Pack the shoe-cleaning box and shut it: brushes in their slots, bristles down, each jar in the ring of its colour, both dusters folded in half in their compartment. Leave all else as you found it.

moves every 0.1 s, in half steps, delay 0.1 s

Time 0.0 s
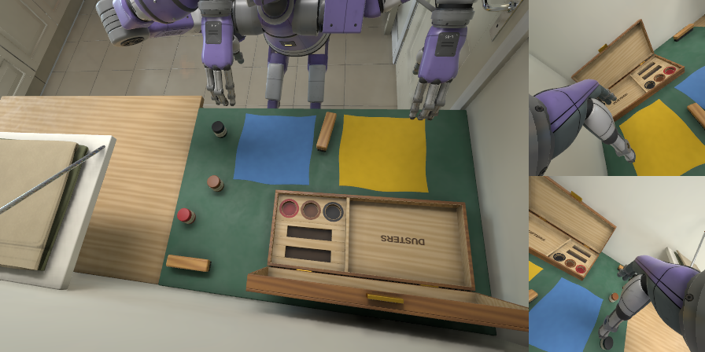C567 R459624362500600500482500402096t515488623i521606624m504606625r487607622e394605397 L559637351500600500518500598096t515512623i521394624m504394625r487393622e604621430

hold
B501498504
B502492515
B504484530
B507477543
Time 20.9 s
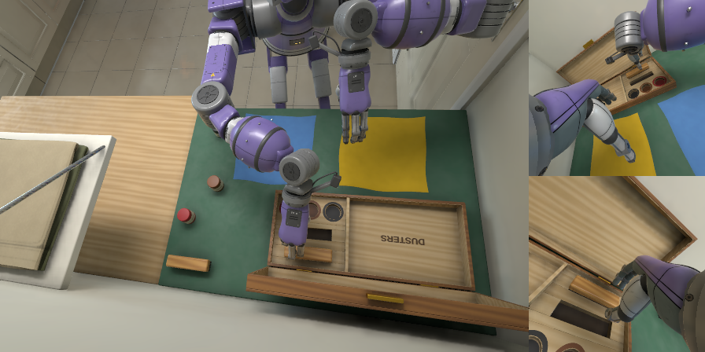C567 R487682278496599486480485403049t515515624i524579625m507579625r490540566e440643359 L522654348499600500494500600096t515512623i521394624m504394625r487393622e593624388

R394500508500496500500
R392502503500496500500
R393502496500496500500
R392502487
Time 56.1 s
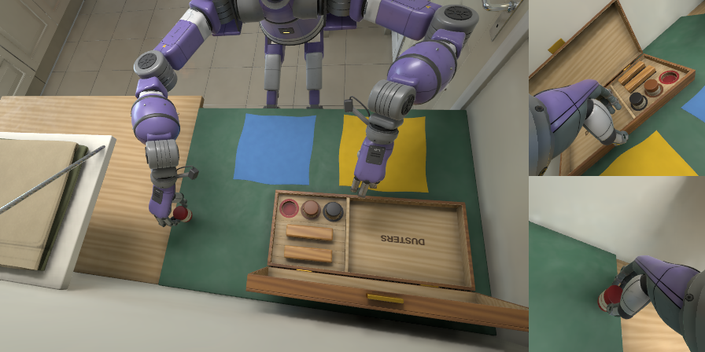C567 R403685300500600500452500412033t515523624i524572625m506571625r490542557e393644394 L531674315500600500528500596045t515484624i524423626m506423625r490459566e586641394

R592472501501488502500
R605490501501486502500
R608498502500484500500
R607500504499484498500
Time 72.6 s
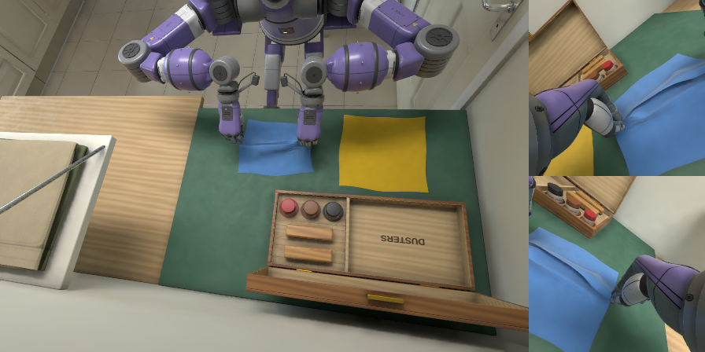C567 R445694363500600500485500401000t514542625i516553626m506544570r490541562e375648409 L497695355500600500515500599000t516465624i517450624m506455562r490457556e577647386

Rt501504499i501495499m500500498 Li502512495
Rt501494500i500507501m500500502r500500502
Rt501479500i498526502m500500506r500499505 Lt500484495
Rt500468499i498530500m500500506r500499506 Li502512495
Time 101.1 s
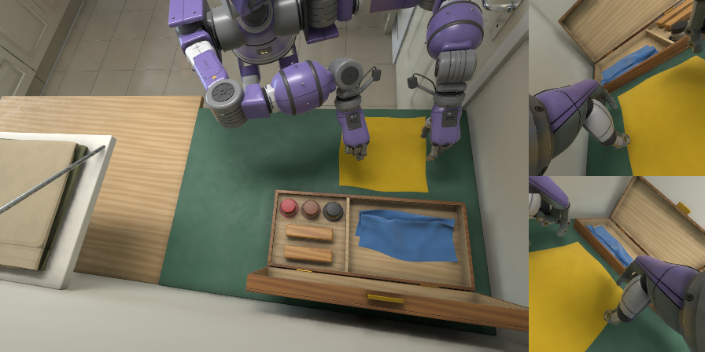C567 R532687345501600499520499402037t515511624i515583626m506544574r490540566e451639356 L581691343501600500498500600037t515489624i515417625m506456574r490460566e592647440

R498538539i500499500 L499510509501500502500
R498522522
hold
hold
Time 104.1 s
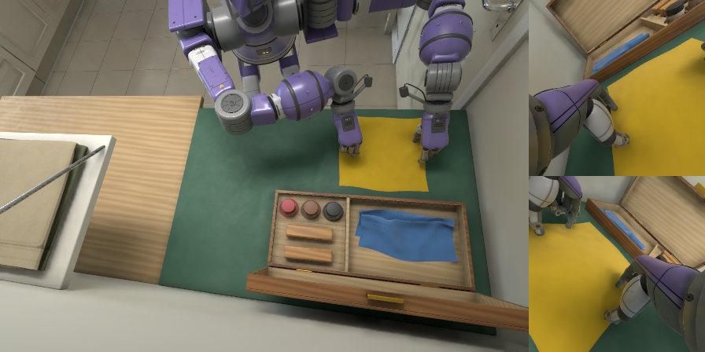C567 R531703353500600500520500402033t515512625i515577626m506543574r490540566e453650356 L580703345500600499497501600031t515485624i515423625m506456573r490460564e592649443

Rt500501500 L502506499t501482497i501512498m500500497r500500497
R500508500i500491499 Lt501483497i500509498m500500497
Ri500490499 Lt501487498i501507499m500500497r500500497
Ri500490499 L502506499t501490498i501507499m500500497r500499497
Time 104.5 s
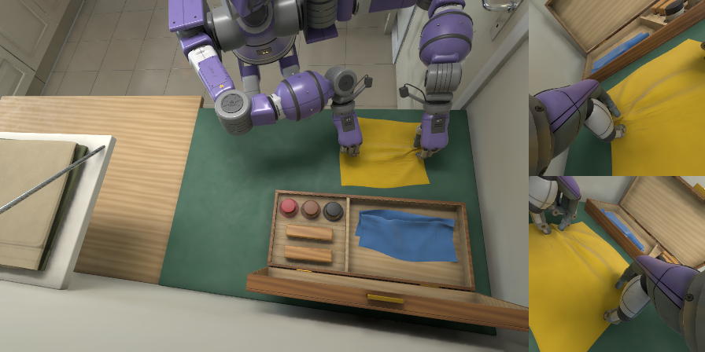C567 R531703352501600499520499402033t516511625i515574626m506543574r490540566e453650356 L580703345500600500497500600006t516469622i517441622m507456569r490460561e592649443

Ri500491499 Lt500491498m500500497
R500506500i501492499 Lt500491498i500506499m500500497r500499498
Ri501491499 L502506499t500491498i500506498r500499498
L502508499t500489497i500507498m500499498
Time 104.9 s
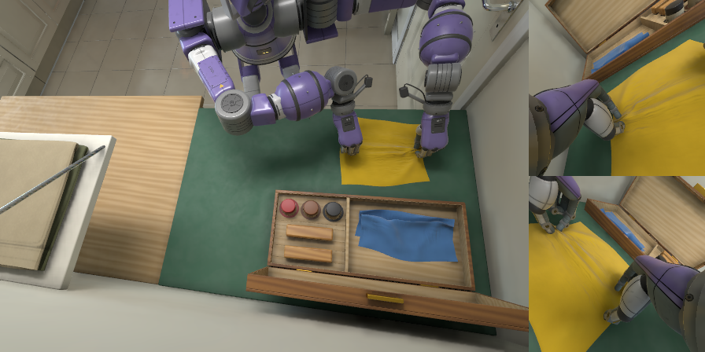C567 R531703352500600500520500402030t515511625i515569626m506543574r490540566e453650356 L580704345500600500497500600000t516465622i517445622m507456565r490459558e592649443

R498508501i500493500 Li501507498r500499499
Ri500494500
Ri501493500 Lt500488497i501508498
R498508501i501491499 L502506499
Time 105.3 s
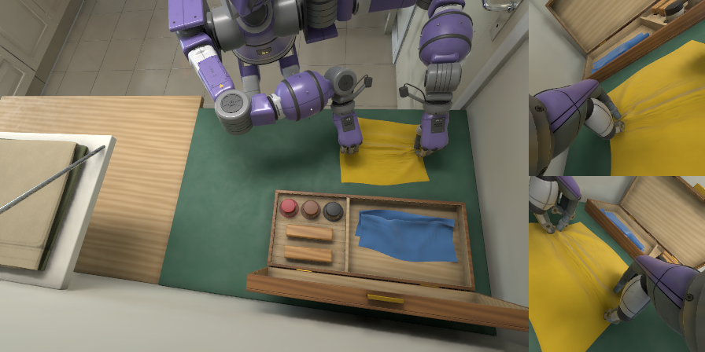C567 R531703352501600499520499402026t516512625i515563626m506544574r490540566e453650356 L580703345500600500497500600000t516465622i517446623m507455563r490458556e592649443

Rt500505500i501493498
R499508503t500513499i502486496m500500498r500500498 Lt501486496i502509497
Rt500519497i503480492m501500497r500500497
Rt501520497i503481493 Li502510496
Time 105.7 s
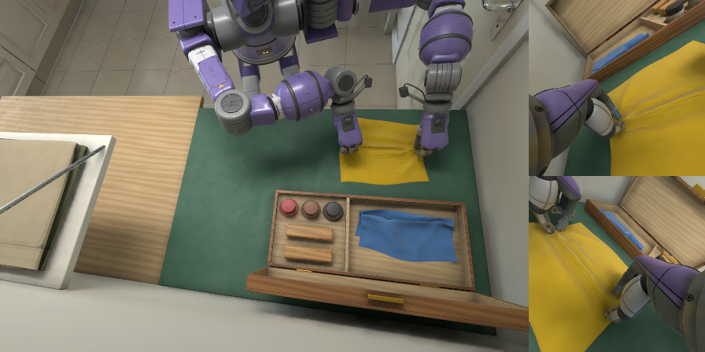C567 R531703352501600499520499402021t516514625i516557626m506544574r490540566e453650356 L580703345500600500497500600000t516464623i517446623m507455563r490457556e592649443

Rt501518497m500500497r500500497 Li501511496
Rt501512498m500500497r500500497 Lt500486495
Rt501513497i501493498m500500497
Ri501492498m500500497r500500497 Lt501485495
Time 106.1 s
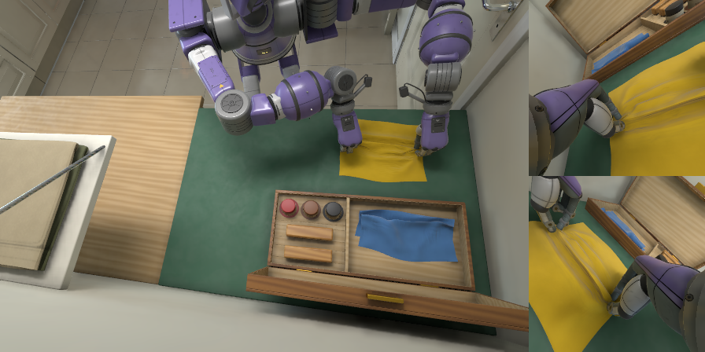C567 R531703353500600500520500402003t516526623i518543621m506544570r490540562e453650356 L580703345500600500497500600000t516464623i517447624m507455563r490457556e592649443

Rt500514497i501491497m500500497
Rt501515497i501489495m500500497r500501497
R501502497t501519496i501488494m500500497 L502506499i502511496
R501492497r500501498 L502496499
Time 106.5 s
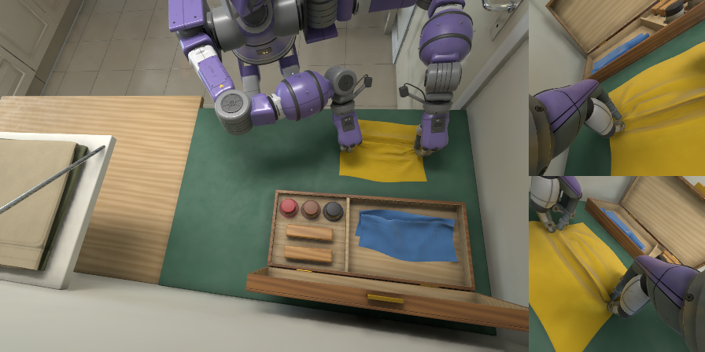C567 R531703353500600500520500402001t516527624i519543623m506544566r490541558e453650356 L580703345500600500497500600000t516464623i517447624m507455563r490457556e592649443

R499482498m500501498r500501498 L504484499
R497474499t501518495r500501499 L504474499t501485495i502512495
R496468500r500501499 L504470500
R492470501t501518495 L506470500
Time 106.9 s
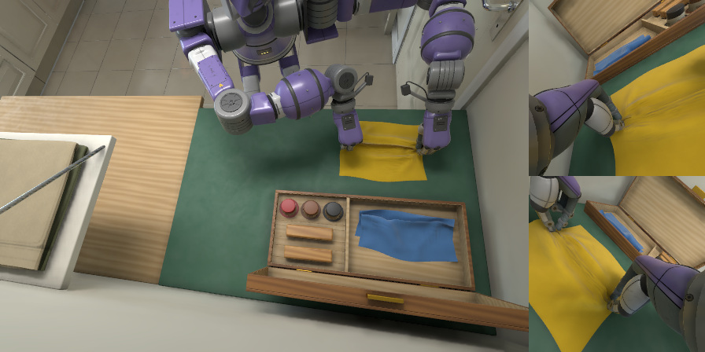C567 R531700352500600500520500402001t516528624i518543623m506545563r490542556e452648356 L580700345500600500497500600000t516462623i517447624m507455563r490457556e592648443

R492476501r500501500 L507474497
R496486500 L506486498
R498494501
hold
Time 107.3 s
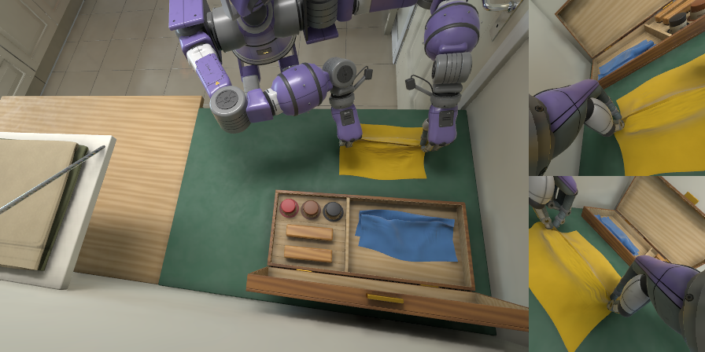C567 R529695353500600500520500402001t516528624i518543623m506545563r490543556e451645356 L581695345500600500497500600000t516461623i517447624m507455563r490457556e592648443

L500500500
hold
R500496500 L500494500
R504476500 L496476501
R508454499e507462506 L492454501
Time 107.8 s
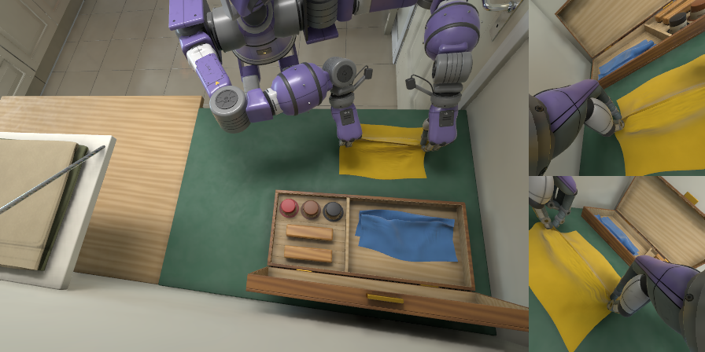C567 R529694353500600500520500402001t516528624i518543623m506545563r490543556e451645356 L582694345500600500497500600000t516461623i517447624m507455563r490457556e592648443

R511434496e509432512 L489432500
R510422492e501420515 L490422495499500498500e501498491
R505414485495498498500e494430513 L492414486495500498500e500486478
R501414474491498493500e485434512 L496414474490500497500
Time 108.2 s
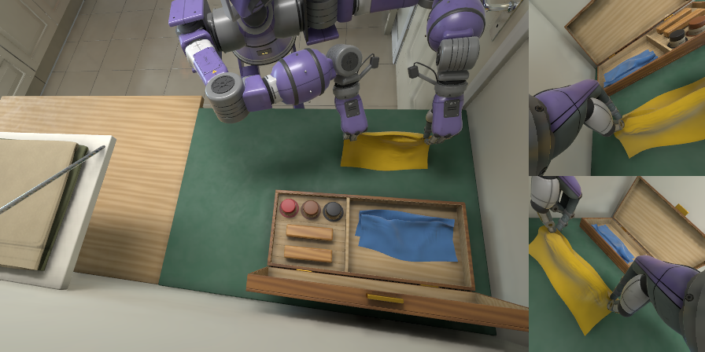C567 R531681352500600500520500402001t516528624i518543623m506545563r490543556e452633358 L580682345500600499497501600000t516461623i517447624m507455563r490457556e592647442

R499418458486500490500e476436511 L499418458485500495500
R498426445483500489500 L499426447482500492500
R499440434481498488500 L499440434479498491500
R498456422479498489500 L499456423477498491500
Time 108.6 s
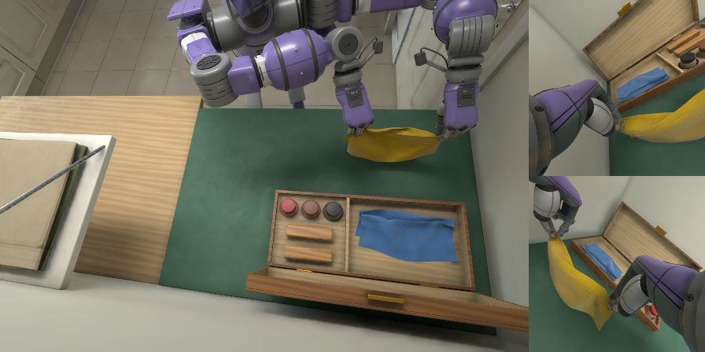C567 R532664343506599490521489403001t516528624i518543623m506545563r490543556e448620360 L580664336504599489497511599000t516461623i517447624m507455563r490457556e592643434

R497476413479498489500e477516485 L498476415478498493500
R497494409481498490500 L499492413478496493500e488494451
R499504406481496490500 L498504411478496493500e487494449
R497504407481496490500 L499506413481496494500e485494450
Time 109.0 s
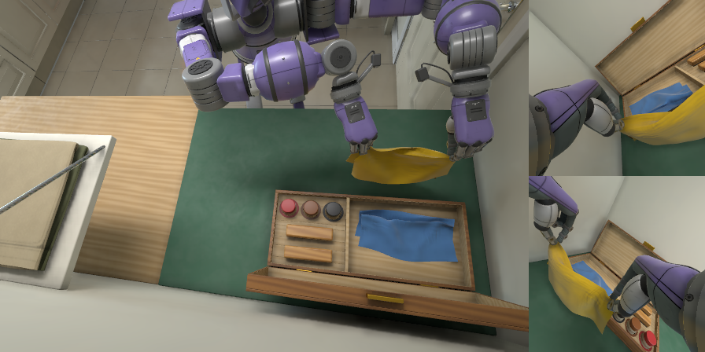C567 R532657325514596476521474406001t516528624i518544623m506545563r490543556e444622358 L580657318510596475496526596000t516461623i517447624m507455563r490457556e590641423

R497508409481496490500t501518495 L499510413481496494500
R497508409481498490500 L500508410480496493500i502513495
R497508409482496492500 L500510410480496493500
R500508410484496491500 L498508411479496495500
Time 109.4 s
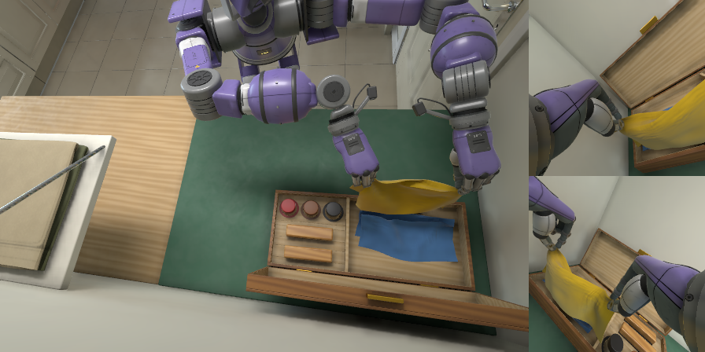C567 R532658304521591464520460411001t516529624i518544623m506545563r490543556e441627355 L580658299515591462495539592000t516461623i517447624m507455563r490457556e586641411

R500508410483496489500 L498508411479498495500t501486495
R500508410481496490500 L500508410480498493500
R499508413481496490500i503486493 L501510412480496493500e457508437
R499506419483498489500 L499508419481496494500
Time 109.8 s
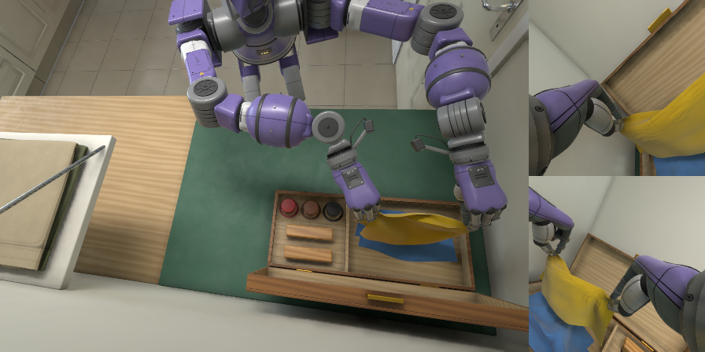C567 R532659285528584454520448417001t516529624i518544623m506545563r490543556e442633354 L580659279520584450495552585000t515461623i516447624m507455563r490457556e579644397

R499506436486498492500 L499504436485496495500
R500504455490498495500 L500506455490498497500
R502502478 L502504478
L502502493497500499500
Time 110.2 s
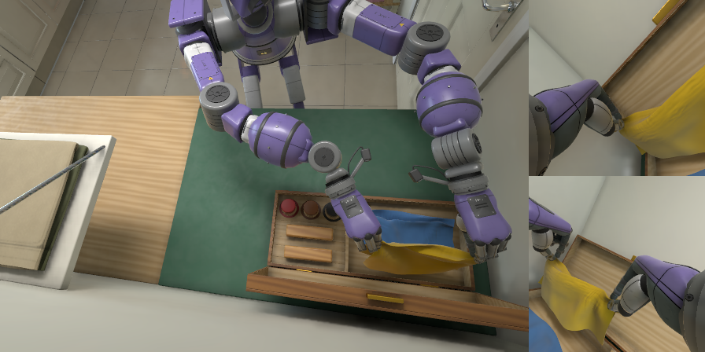C567 R532660270533578447519439423001t516529624i518544623m506545563r490543556e447639354 L580660265524578442495560580000t515461623i516447624m507455563r490457556e570645386

hold
R501500502
hold
hold
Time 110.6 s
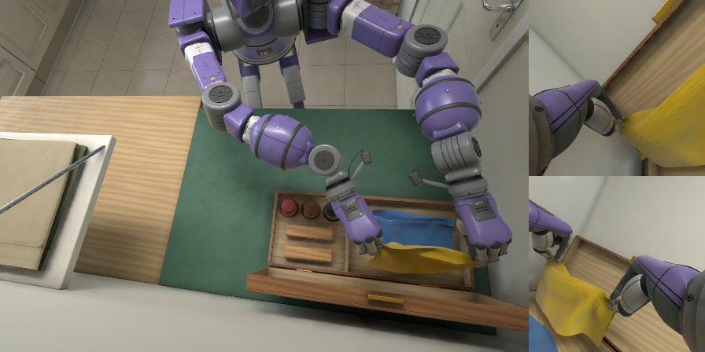C567 R532660269534577446519439423001t516529624i518544623m506545563r490543556e448639355 L581661264524577441496561579000t515461623i516447624m507455563r490457556e570646386

hold
hold
hold
hold
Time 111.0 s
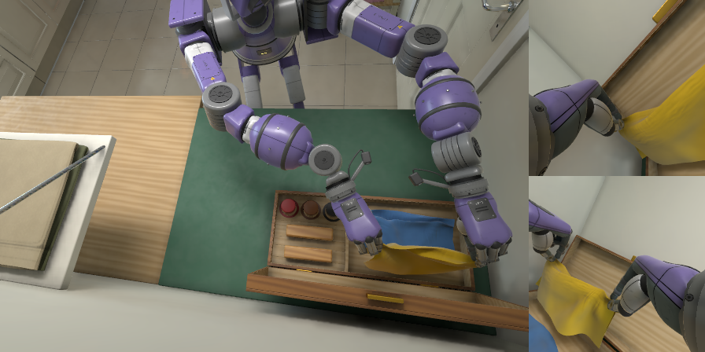C567 R532660269534577446518439423001t516529624i518544623m506545563r490543556e448639355 L581661264524577441496561579000t515461623i516447624m507455563r490457556e570646386

hold
hold
hold
hold
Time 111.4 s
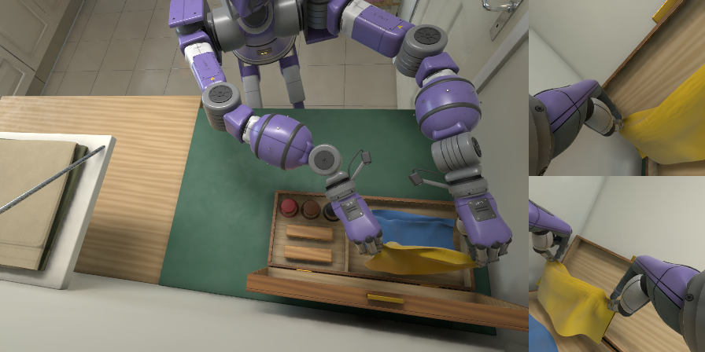C567 R532660269534577446518439423001t516529624i518544623m506545563r490543556e448639355 L581661264524577441496561579000t515461623i516447624m507455563r490457556e570646386

hold
hold
hold
R500520496 L500520494
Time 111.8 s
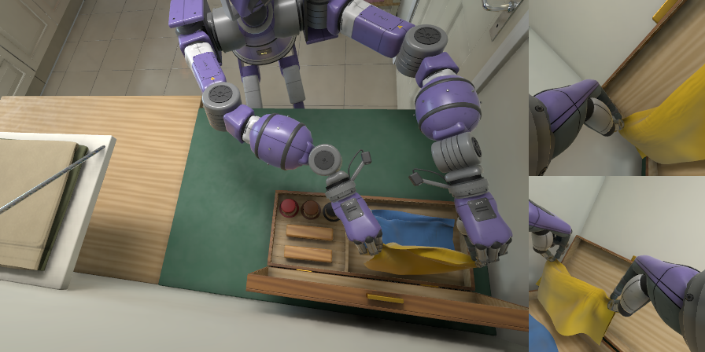C567 R532660269534577446518439423001t516529624i518544623m506545563r490543556e448639355 L581661264524577441496561579000t515461623i516447624m507455563r490457556e570646386

R498542490 L498540490
R499556485 L499556485
R498556488 L499556487
R500550500504500500500 L500552500504498500500
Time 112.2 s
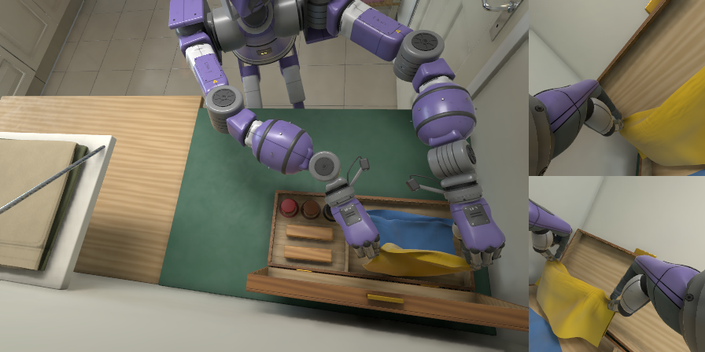C567 R532668267534578447519439423001t516529624i518544623m506545563r490543556e449644355 L581668262524577441496561579000t515461623i516447624m507455563r490457556e568649384

R501542515509500501500 L501540515509498501500
R503532525511500502500 L503530525511500500500
R504526528514500503500 L504526528513500499500
R504522528514500503500 L504524528515500501500
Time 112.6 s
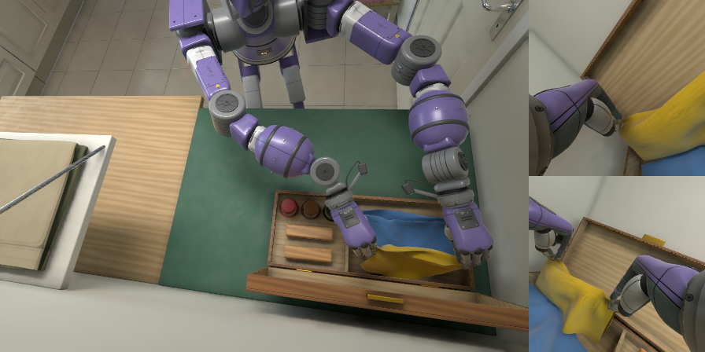C567 R532677270533580451519443420001t516529624i518544623m506545563r490543556e449647354 L581677264524580446495557582000t515461623i516447624m507455563r490457556e569652385

R504520528514500503500 L504522528515500501500e515486518
R504518528514500503500 L504520528515500501500
R505518530516500502500 L503518531515500501500
R504520528516500502500 L502520529515500501500
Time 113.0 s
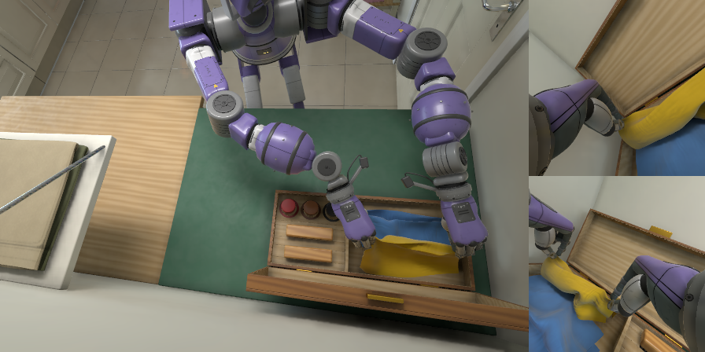C567 R533682276531586459520452415001t516529624i518544623m506545563r490543556e448647354 L582682271524586454495548588000t515461623i516447624m507455563r490457556e572651389

R502518527514500503500 L506518528515500501500
R502518529515500505500 L506518528515500501500
R502518527515500505500 L507518529515500501500
R504518528514500503500e500508500 L504518528515500501500
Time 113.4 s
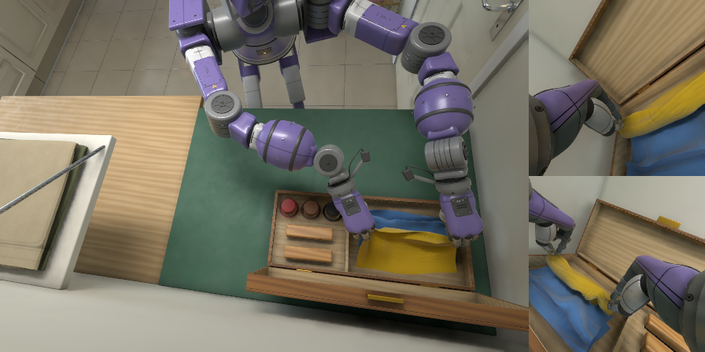C567 R534686283529591469521462410001t516529624i518544623m506545563r490543556e447646354 L583686277524590464494538592000t515461623i516447624m507455563r490457556e575650392

R502520529516500502500e497520499 L506518528515500501500
R502520529516500502500 L506518526515500501500
R504520528514500503500 L504520528515500501500
R506518528514500503500 L504520528515500501500
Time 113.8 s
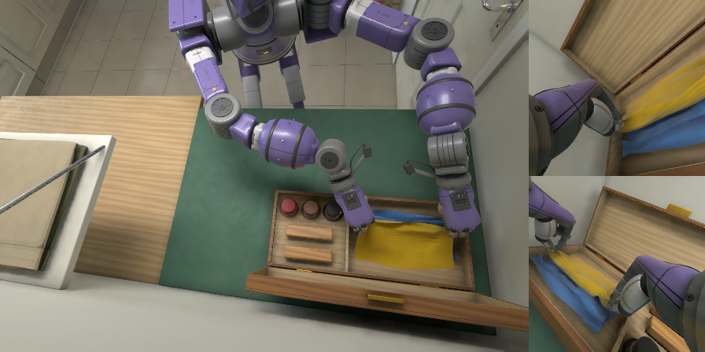C567 R534690289527594479522473406001t516529624i518544623m506545563r490543556e447649354 L584690284523594474494528596000t515461623i516447624m507455563r490457556e577649394

R506520528514500503500 L504520528515500501500
R503518525512500504500 L503518525513500501500
R502516523511500502500 L502514521511500502500t501485495
R503510514507500502500 L501508515507500502500
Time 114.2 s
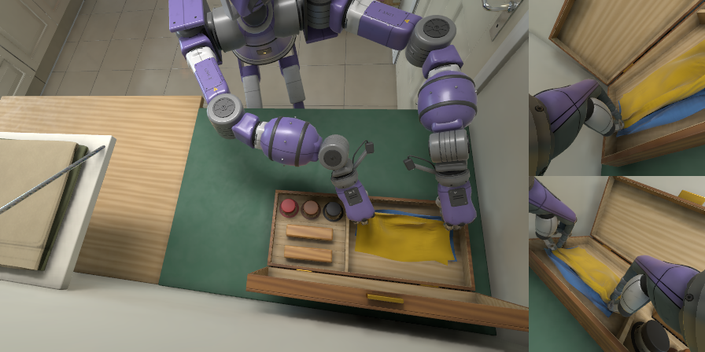C567 R535694296524596488522483404001t516529624i518544623m506545563r490543556e448650354 L584695290522596484494517598000t515461623i516447624m507455563r490457556e578649396

hold
R500500500 Li503514494
hold
hold
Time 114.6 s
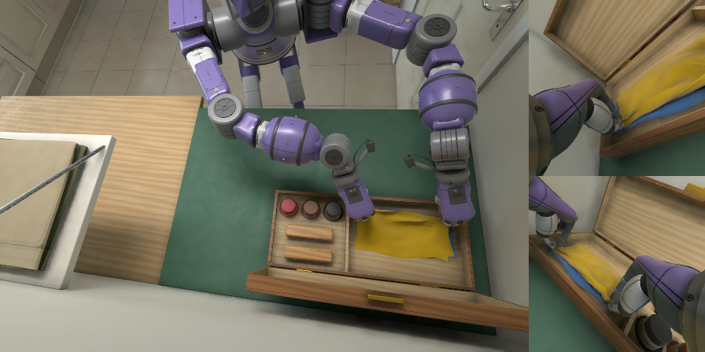C567 R535696297523597491523486404001t516529624i518544623m506545563r490543556e448650354 L584696292522597487494514599000t515461624i517446625m507455563r490457556e579649396

Rt500514496i501494497m500500502r500499502 Lt500491496i500509496m500500502r500500502
Rt500507499i499508501m500499507r500499505 Lt499501499i498499499m500501507r500501505
Rt500502500i498518502m500500508r500497509 Lt499508501i498491501m500501507r500501507
Ri498518501m500500506 Lt499509501i498490501
